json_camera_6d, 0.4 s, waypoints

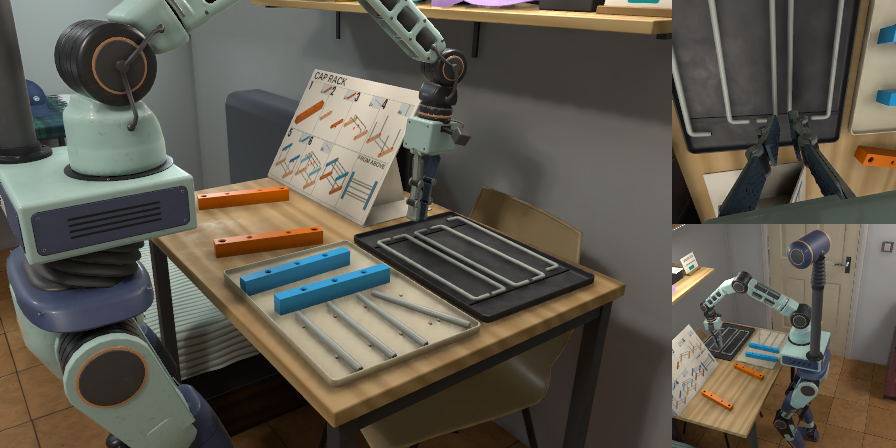R 164 -30 1217, -13 94 32, -68 15 -72, 16. Base. Camera 498, 0 -93 -37
{"arm": {"position": [0.164, -0.030, 1.217], "rotation": [0.726, 0.304, -0.617, -0.676, 0.152, -0.721], "gripper": 0.016}, "base": [0.000, 0.000, 0.000]}

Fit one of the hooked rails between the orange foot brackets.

{"arm": {"position": [0.270, -0.018, 1.190], "rotation": [0.527, 0.318, -0.788, -0.845, 0.100, -0.525], "gripper": 0.016}, "base": [0.000, 0.000, 0.000]}
